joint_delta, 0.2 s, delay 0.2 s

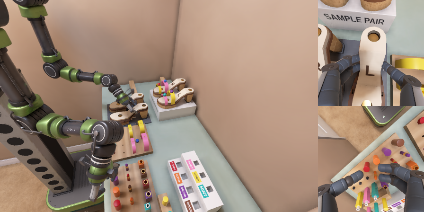R joints 37 -7 115 -41 -103 -103, 302 -473 948, 0 1 -100, 58 81 0, 28, tips 0 -24 129, 12 22 130, -12 22 131. L joints -31 -9 102 26 -49 99, 483 -12 895, 56 1 -83, 0 -100 -1, 43, tips 0 31 145, 12 -30 146, -12 -29 146. Torso joints 735. Base. Camera 389 -747 1539, 25 72 -64, 96 -29 5

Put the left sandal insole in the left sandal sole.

R500501500500499500500t500500500i500500500m500500500 L501502491504505496485t500482495i500516496m500515496 B500500500
